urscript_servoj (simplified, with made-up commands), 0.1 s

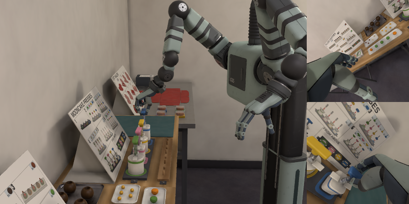R joints 139 13 21 129 40 22 28, 465 -221 141, 2 0 -100, 92 -39 2, 9, tips 12 27 104, 19 47 105, 5 50 105, -9 37 46. L joints 156 11 -82 126 -62 -16 -48, 308 471 273, 0 0 -100, -100 0 0, 81, tips 13 10 103, 18 -89 104, 3 -89 105, -11 -90 102. Torso joints 807. Base. Camera 805 1329 625, -23 -94 -26, -97 25 -2
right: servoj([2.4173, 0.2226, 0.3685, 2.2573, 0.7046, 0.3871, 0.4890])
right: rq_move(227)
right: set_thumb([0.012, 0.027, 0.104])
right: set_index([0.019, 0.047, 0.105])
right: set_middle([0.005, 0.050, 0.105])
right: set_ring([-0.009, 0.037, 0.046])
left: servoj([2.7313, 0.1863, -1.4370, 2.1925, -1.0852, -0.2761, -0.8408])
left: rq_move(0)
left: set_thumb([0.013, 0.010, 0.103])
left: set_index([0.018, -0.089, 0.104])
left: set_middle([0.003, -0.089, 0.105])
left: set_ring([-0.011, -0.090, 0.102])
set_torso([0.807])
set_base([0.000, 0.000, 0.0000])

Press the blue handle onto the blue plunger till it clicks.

right: servoj([2.3973, 0.1964, 0.3726, 2.2350, 0.7161, 0.3641, 0.4870])
right: rq_move(255)
right: set_thumb([0.014, 0.049, 0.094])
right: set_index([0.018, 0.037, 0.101])
right: set_middle([0.004, 0.039, 0.100])
right: set_ring([-0.009, 0.036, 0.047])
left: servoj([2.7311, 0.1874, -1.4370, 2.1917, -1.0852, -0.2760, -0.8411])
set_base([0.000, 0.000, 0.0002])
